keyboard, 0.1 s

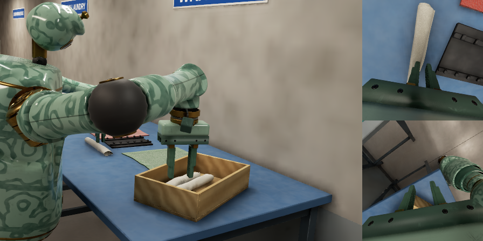R 17 297 871, -1 100 0, -96 0 -28, 36. L -341 457 1728, 1 100 0, 84 -1 54, 15. Base. Camera 496, 1 20 98, 100 -6 0

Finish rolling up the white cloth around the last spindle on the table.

L> a3 r3 s2
